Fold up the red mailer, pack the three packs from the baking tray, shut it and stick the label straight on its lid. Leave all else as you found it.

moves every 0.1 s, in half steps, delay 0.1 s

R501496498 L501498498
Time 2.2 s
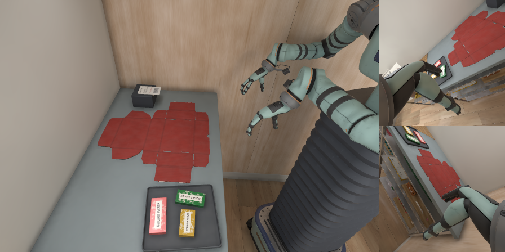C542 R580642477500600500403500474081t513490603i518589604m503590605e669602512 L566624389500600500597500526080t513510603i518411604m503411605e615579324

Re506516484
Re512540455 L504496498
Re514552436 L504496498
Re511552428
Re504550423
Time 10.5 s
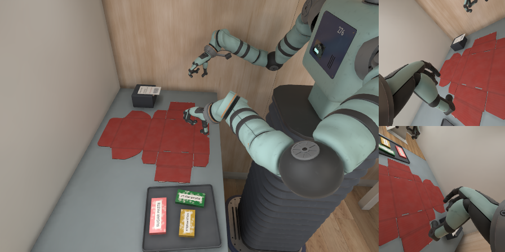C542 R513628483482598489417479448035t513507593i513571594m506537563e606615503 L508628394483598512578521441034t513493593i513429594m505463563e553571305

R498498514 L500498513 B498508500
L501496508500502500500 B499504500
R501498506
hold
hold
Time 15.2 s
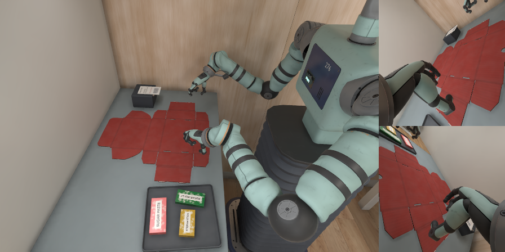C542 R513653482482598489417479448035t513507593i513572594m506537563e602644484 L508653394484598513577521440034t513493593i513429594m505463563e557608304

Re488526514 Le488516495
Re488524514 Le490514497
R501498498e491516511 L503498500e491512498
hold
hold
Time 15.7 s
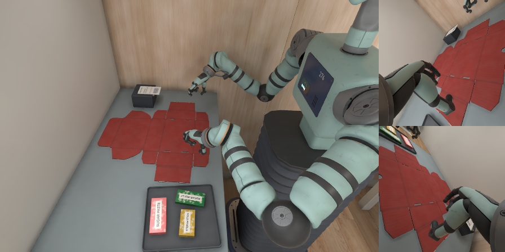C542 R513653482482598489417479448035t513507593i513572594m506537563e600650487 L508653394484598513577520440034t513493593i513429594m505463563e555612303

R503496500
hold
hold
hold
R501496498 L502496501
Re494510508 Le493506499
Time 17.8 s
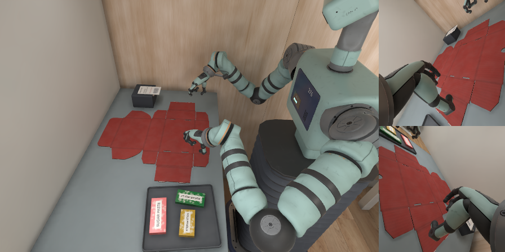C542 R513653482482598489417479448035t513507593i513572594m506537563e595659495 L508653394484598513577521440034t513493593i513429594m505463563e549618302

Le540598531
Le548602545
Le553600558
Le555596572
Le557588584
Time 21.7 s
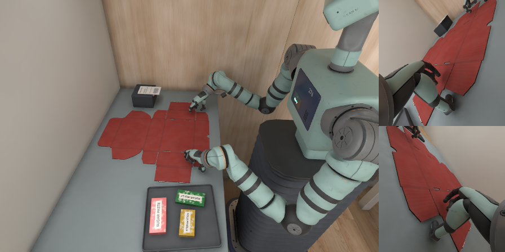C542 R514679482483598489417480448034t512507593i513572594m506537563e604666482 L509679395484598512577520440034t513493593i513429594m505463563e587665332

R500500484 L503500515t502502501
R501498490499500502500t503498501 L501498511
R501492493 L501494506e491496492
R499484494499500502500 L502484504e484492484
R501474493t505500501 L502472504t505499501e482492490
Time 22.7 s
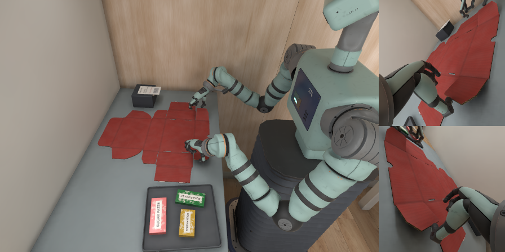C542 R513669477482598490417480448038t509504594i513572594m506537563e601665484 L510669400484598512577520439037t509496594i513429594m505463563e580663334

R495476449t510504499 L503478549t510497499e461484512
R494490445t510503499 L502490554t511497500e463484513
R494500445e500506482 L501500555e467484514
R494510448499506502500t506499501e511506491 L499510554502494501500t507502502e475488518
R494518454499512502500t502497502e515506492 L500516550502488501500t502505502e481490520
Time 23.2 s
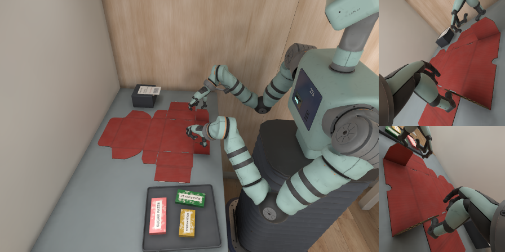C542 R513662464483598490417480448031t517511591i513572594m506537563e597665482 L511662413484598512577520440029t517488591i513429594m505463563e569658338

R496524458499516502500t499495502e519506490 L501522543502482501500t498506502e486492520
R498522459499520502500t498497502e520506488 L504522539502480501500t497504501e488492521
R501526464499518502500t497498501e521504494 L506528531502484501500t497502501e487492515
R502534473500514503500t497498501e522502502 L504534524500486503500e486492507
R501542480500508503500e521500512 L502542517t498501500e486490498
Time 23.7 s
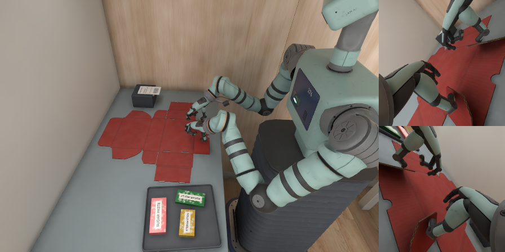C542 R511669453482598492410480461035t518506594i513572594m506537563e602666480 L510669424483598510585520452035t517494594i513429594m505463563e565656344

R501536490e515500510 L501534508502496501500e492494494
R502484504500498500500e493496515 L501484496501502498500e482486487
R504430517500492500500t499500499 L501430480500508500500e471478481
R503414537500484500500 L499414460500516500500e471474460
R501424555500478500500t498501499 L495424441500522500500t498499500
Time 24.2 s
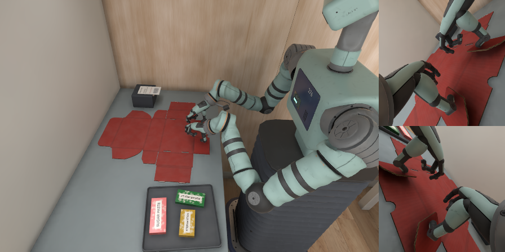C542 R511669452481598492410479462036t516505594i513572594m506537563e602665484 L510669425482598510586521453036t515495593i513429594m505463563e560652342

R486450564500478500500t498501500 L479448435500522500500
R466474566500484500500t498501500 L457474436500518500500t498499500
R438492558498492499500e452474523 L431492448
R418504546500496500500e438478500 L413506461
R410510539e434476492 L405512467
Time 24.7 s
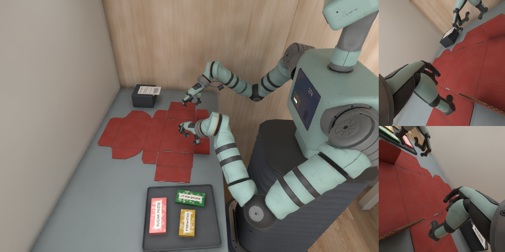C542 R504658468483598489417480449035t513506593i513572594m506537563e591657498 L501658410483598512577521440035t513494593i513429594m505463563e554644326

R408512538e432472490 L406512469
R410514537e431470486 L408514470
R412518536e430466484 L408518473
R412524533 L407524474
R413530532 L411530475
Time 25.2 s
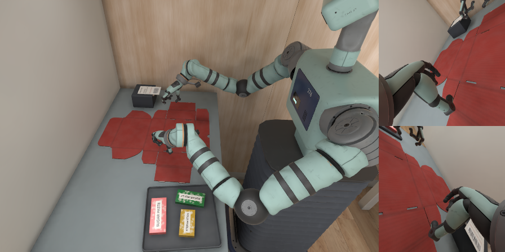C542 R478663479483598488417480448035t513507593i513572594m506537563e572648496 L474663402484598513577520440035t513494593i513429594m505463563e547636327

R424542525 L421542479
R439546520 L439546483
R467528511 L468530489
R493506502
hold
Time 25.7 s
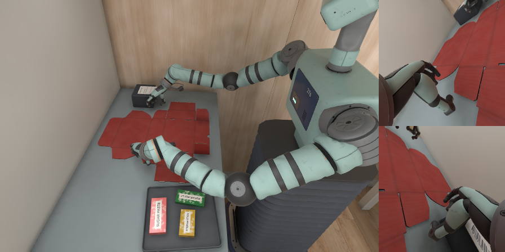C542 R460673486483598488417479448035t513507593i513572594m506537563e557636491 L455674397484598513577520440035t513494593i513429594m505463563e541630336

R505496497
hold
hold
L502498501
L502498501
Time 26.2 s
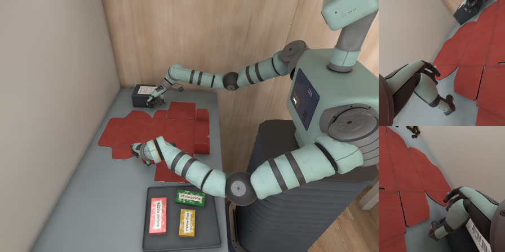C542 R460674486482598489417479448035t513507593i513572594m506537563e557637491 L456674397484598513577521440035t513494593i513429594m505463563e541631336

hold
hold
hold
R509500505512506507500 L503512500500502500500
R512504510524512515500 L502526501
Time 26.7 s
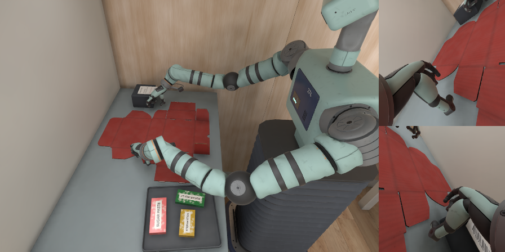C542 R460674486482598491417479448035t513507593i513572594m506537563e557637491 L455674397484598513577521440035t513494593i513429594m505463563e541631336

R511512509527510517500 L503522500
R508518506524506515500 L503514500
R503518503514504509500 L503506505
R501516498 L504504514
R501510496 L499504523500502500500
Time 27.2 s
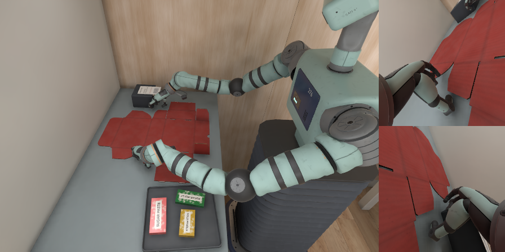C542 R461678489470595510416479450035t513507593i513572594m506537563e565645491 L455679398484598513577521439034t512493593i513429594m505463563e541631339

R501504493t501500500 L498504527500504500500
R499502489t502499501 L501502527t502500501
R499500486500500500500 L502502520t503501501
R499496489 L502498510
R501494493t504499501 L502494504
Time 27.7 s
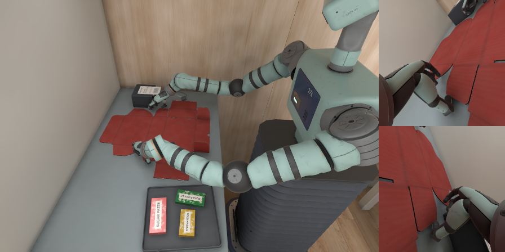C542 R461679487470595511416480450035t510507593i513572594m506537563e565645490 L455679404484598512576520438035t510493593i513429594m505463563e540630345

R501484493 L502484504t505500501
R501472493497500500500 L503472505
R503458487493498496500t505501500 L507460511t506499500
R502450478485496493500t506502500 L507452519
R499452470482496490500 L507450529t507498499
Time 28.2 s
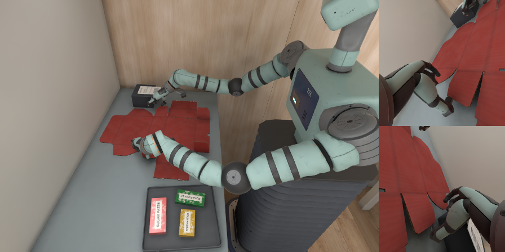C542 R461673485472596507416480449037t509505594i513572594m506537563e564644491 L455673405484598512575520438037t510495594i513429594m505463563e539629343

R497458463481496489500t508503499 L506456536t508497499
R497468456481498489500t509504499 L505468544
R495478449481498489500t510503499 L505478551t509498499
R494490445485498493500t511502500 L505490554t509498500
R494502445 L504500555t509500501
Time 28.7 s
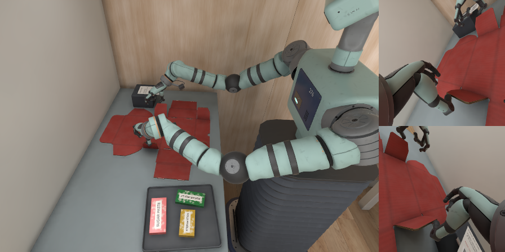C542 R461662475481598491416480450033t512509592i513572594m506537563e558639489 L456662415484598513575520437033t513491591i513429594m505463563e537624348

R494512448497506500500 L503510552502494501500
R496516452499512502500t503496502e503520466 L501518548502486501500t504504502
R497522456499516502500t499494502 L504524542500482503500t499506502
R498522459499520502500t498496501 L505522538500480503500t498503501
R501528464500518500500t497497501 L506528531500482503500t496502501
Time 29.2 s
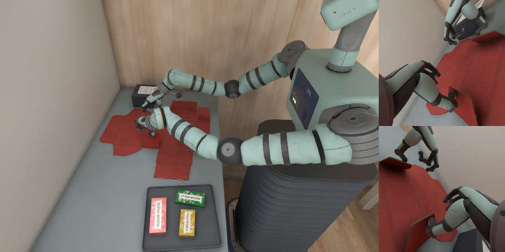C542 R458666462481598491411479459034t519507593i513572594m506537563e558642481 L456667428483598511581520445034t520493593i513429594m505463563e538622361

R502534473502514501500t497498500 L508534525499486502500t496501500
R501542480502508501500t497499500 L507544519500492500500
R500538487500504500500t497499500 L505538509502496501500t497501500
R501500498500500500500 L503496497t498500500e493486496
R504460508500496500500 L502460486499502502500e472500437
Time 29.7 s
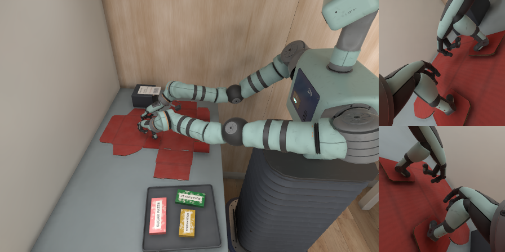C542 R458676457481598493408480467036t515505593i513572594m506537563e560646476 L456675434482598511586521453035t514494593i513429594m505463563e542617378

R502442510500494500500t499500500 L505448481498506499500
R504436524500490500500t500501500 L504436467501512498500t501500500
R507430548500480500500t499501500 L504428446502520501500t500499500
R516440568502478501500t499501500 L507440425500522500500t499499500
R529464581503482503500t499501500 L516464412501520498500
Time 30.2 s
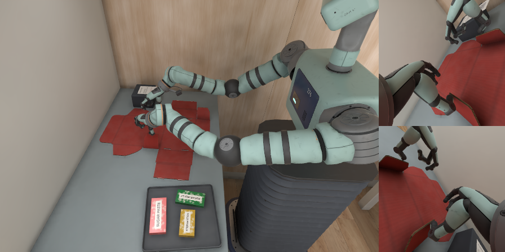C542 R459660465481598491412479456036t514506593i513572594m506537563e557642482 L456661425482598512580521444035t514494593i513429594m505463563e535617357

R543488586507490504500 L531488403501514498500
R560504584510498506500 L545504402
R570512579510502506500e560532540 L557512404
R571516577510502506500e564530535 L558514405
R571520577510502506500e567528535 L558520408
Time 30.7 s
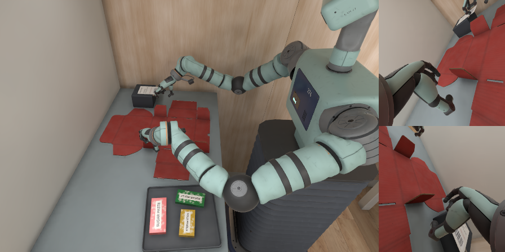C542 R473660489477597498416479450035t513506593i513572594m506537563e568645496 L466660400483598513576522438035t513493593i513429594m505463563e538622327

R572530573512504505500e569526529 L560530412
R564542564510504503500 L555542421
R555554553509502505500 L549554434
R540548536 L536548454
R520522517 L517524480
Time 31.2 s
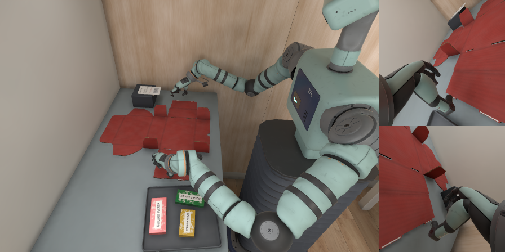C542 R490671507472596507416479450035t513506593i513572594m506537563e588652503 L480671380484598513576521438035t513493593i513429594m505463563e552628305

hold
hold
hold
L504496498
R503496497
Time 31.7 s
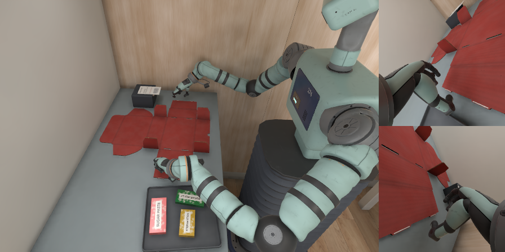C542 R491673508472596507416479450035t513506593i513572594m506537563e590653503 L481673379484598513576521438035t513493593i513429594m505463563e554629303

R503496497
hold
hold
R507514498 L503514503
R511530499500502500500 L506530505
R508528499 L505526504
